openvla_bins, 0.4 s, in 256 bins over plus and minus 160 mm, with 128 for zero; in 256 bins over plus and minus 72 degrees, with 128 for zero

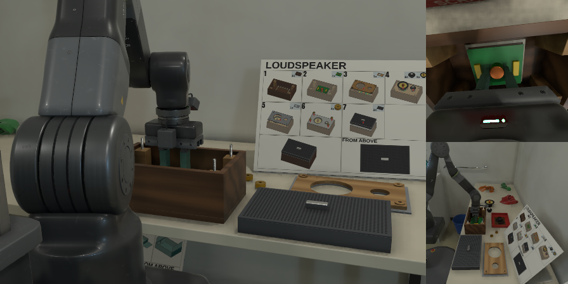R -78 76 989, 2 97 26, 94 7 -32, 30. Base. Camera 381, -1 -97 -26

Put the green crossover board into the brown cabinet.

128 132 129 128 128 128 0 128 128 128
